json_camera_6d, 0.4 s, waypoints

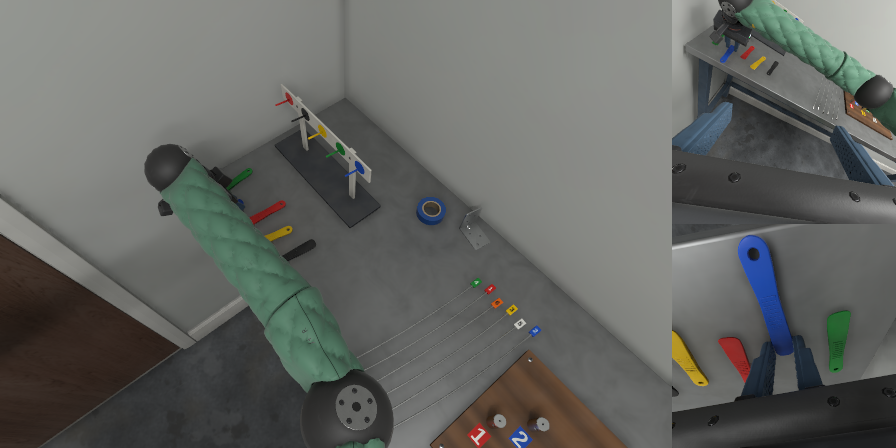R -227 -47 903, 30 24 92, -67 -63 38, 21. L -450 185 475, 74 -23 64, 66 45 -60, 110. Camera 773, -2 -49 -87
{"right": {"position": [-0.227, -0.047, 0.903], "rotation": [-0.676, 0.736, 0.033, -0.671, -0.634, 0.384], "gripper": 0.021}, "left": {"position": [-0.450, 0.185, 0.475], "rotation": [0.154, -0.862, -0.483, 0.659, 0.454, -0.600], "gripper": 0.110}}

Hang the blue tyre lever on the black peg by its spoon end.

{"right": {"position": [-0.214, -0.059, 0.871], "rotation": [-0.794, 0.586, 0.162, -0.507, -0.786, 0.355], "gripper": 0.000}, "left": {"position": [-0.450, 0.186, 0.474], "rotation": [0.154, -0.862, -0.483, 0.658, 0.454, -0.601], "gripper": 0.110}}
